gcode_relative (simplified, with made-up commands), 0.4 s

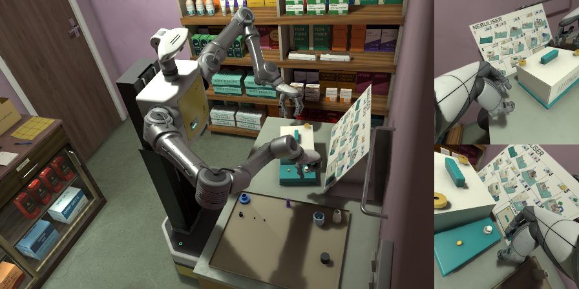R 618 -59 92, -1 0 -100, 72 70 -1, 30, tips 13 19 134, 16 83 136, 7 47 80, -11 44 71. L 462 289 110, 9 -36 -93, -99 3 -11, 31, tips 15 -27 134, 26 -74 135, 7 -74 135, -11 -44 71. Base. Camera 832 -1061 1168, -39 65 -65, 91 37 -18

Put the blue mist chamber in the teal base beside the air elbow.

T1 G91 G1 X33.0 Y-81.7 Z1.6 A0.0 B0.0 C0.0 S30.1
